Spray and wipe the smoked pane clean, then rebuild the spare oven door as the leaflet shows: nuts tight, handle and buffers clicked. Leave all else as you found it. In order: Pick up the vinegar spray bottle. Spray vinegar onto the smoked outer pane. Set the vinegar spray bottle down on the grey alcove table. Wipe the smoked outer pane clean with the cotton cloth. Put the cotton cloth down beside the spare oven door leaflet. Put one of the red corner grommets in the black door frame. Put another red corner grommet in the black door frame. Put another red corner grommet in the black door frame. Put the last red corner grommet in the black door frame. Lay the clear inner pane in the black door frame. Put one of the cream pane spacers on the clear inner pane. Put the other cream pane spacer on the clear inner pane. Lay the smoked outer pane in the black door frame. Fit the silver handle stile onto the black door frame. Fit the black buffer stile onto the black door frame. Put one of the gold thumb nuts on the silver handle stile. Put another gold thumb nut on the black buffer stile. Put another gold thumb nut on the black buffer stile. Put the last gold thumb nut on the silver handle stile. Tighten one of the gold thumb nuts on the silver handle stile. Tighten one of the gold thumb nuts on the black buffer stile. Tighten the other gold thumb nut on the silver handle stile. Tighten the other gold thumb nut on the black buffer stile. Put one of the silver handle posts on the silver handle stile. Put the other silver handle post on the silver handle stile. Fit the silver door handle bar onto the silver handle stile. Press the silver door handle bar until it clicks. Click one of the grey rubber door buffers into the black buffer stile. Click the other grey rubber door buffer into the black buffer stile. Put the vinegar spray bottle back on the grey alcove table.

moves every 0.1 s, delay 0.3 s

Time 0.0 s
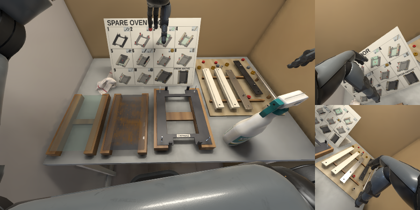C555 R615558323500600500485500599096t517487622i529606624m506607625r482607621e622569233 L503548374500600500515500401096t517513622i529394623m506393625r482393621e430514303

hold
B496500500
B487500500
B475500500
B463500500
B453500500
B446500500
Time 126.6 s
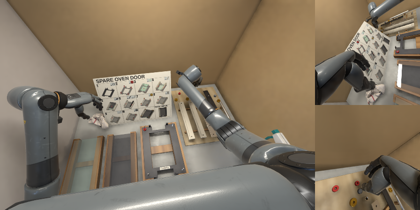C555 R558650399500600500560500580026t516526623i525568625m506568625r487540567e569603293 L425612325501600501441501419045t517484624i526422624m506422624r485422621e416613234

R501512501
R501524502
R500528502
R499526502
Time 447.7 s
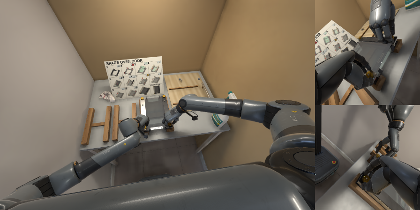C555 R520673340500600500411501455024t517527624i525568625m506566625r487540566e592578303 L479672335502600500484500401024t517473624i525434624m506433624r487459567e418613242

R499499500499479499500 L500500500500479501500e512501511
R498500499499491499500 L499500500501491501500
R499500499
hold
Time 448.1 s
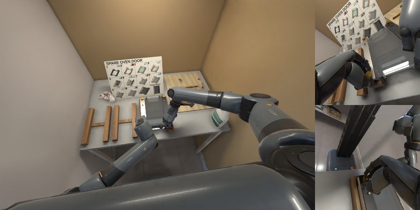C555 R519673340500600500453500412023t517527624i525566625m506567625r487540567e580579309 L479672334501600500544500410024t517473624i525434624m506433624r487459567e432617242

L501499499
hold
L500500500
hold
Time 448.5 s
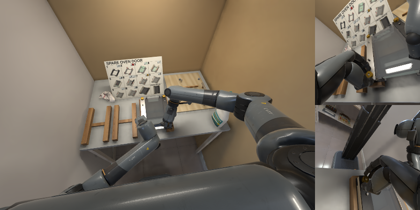C555 R519673340500600499456499410023t517527624i525566625m506567625r487540567e579580310 L479672335501600501548501412024t517473624i525434624m506433624r487459567e433617242

R500500500
hold
hold
Rt500504500i500495500m500495500 Lt500496500i500503500m500503500
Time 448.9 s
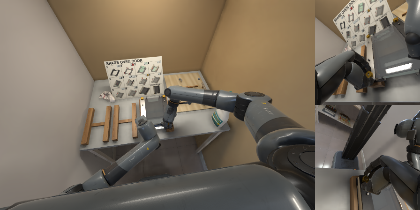C555 R519673340500600499456500410023t517527624i525566625m506567625r487540567e579580310 L479672334501600501548501412024t517473624i525434624m506433624r487459567e433617242

Rt500505500i499494500m500494500 Lt500495500i500504500m500505500
Rt500505500i499494500m500494500
Rt500505500i500499499m500494499 Lt500496500i500504500m500505500
R500500501501504500500t500502499i500496499m500498499 L500500500500504500500t500501500i500499500m500502500
R500501501501513500500t501509497i499493498m500496498r500500499 L500500500499514500500t501494498i500502499m500502499
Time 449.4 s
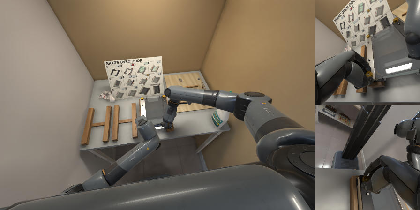C555 R519673340500600499456499410016t517530624i525563625m506562625r487540567e579580310 L479672335501600501548501412017t517470624i525437624m506437624r487459567e433617242

R500500500500525500500t502515495i499489497m500493496r500500497e520497491 L500500500499526500500t501486496i500505498m500505497r500500497
R500500500500540500500t502520493i499488496m500490495 L500500500500540500500t501484495i499508498m500506497e455487505
R501501500500550500500i499488496r500500497 L499500500500549499500t501487496i499507498r500500497
R501500500501553501500r500500497 L499500500500552499500t501486495r500500497e445470524
